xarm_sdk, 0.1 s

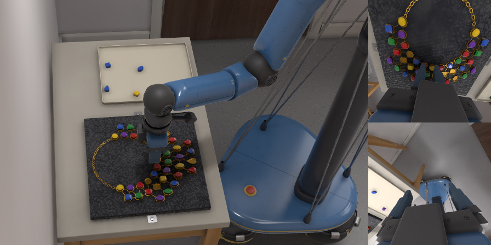R 532 11 141, 0 0 -100, 0 -100 0, 94. L 303 584 58, 0 0 -100, 52 -85 0, 22. Base. Camera -69 1438 1387, 21 -58 -79, -90 -44 9
right.set_servo_cartesian([531.9, 11.2, 141.1, 179.9, 0.0, 0.0])
right.set_gripper_position(850)
left.set_servo_cartesian([302.7, 583.8, 58.3, -179.8, -0.2, 31.5])
left.set_gripper_position(197)
base.move(0.0, 0.0, 0.0)

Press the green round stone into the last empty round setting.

right.set_servo_cartesian([531.7, 11.1, 141.1, 180.0, 0.0, 0.0])
left.set_servo_cartesian([311.3, 533.7, 57.4, -179.9, 0.0, 30.0])
